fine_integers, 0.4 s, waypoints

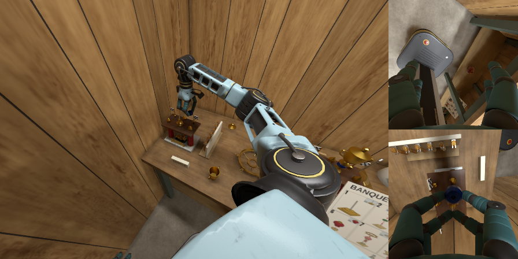R 539 -391 1049, 0 0 -100, -26 97 0, 23, tips 19 -20 130, 19 20 131, -19 6 126, -19 -7 127. L 240 170 787, 11 -37 -92, 67 -65 34, 112, tips 19 66 131, 19 -66 131, -19 -66 131, -19 66 131. Base. Head -42 45. Camera 114 -57 1453, 53 -47 -71, -67 -74 0
53893,-39070,104905,4077,-31105,-66,2336,1864,-1955,13031,1857,2001,13080,-1857,596,12618,-1857,-744,12661,24042,17003,78696,25452,10255,-568,11170,1857,6609,13105,1857,-6607,13105,-1857,-6607,13105,-1857,6612,13102,0,0,0,-7314,7838

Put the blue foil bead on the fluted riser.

53796,-39064,105040,4112,-31125,-40,838,1866,-991,12729,1857,281,12467,-1857,383,12483,-1857,-471,12552,24042,17003,78696,25445,10246,-553,11170,1857,6610,13104,1857,-6607,13105,-1857,-6607,13105,-1857,6614,13102,6522,-1971,829,-7315,7834
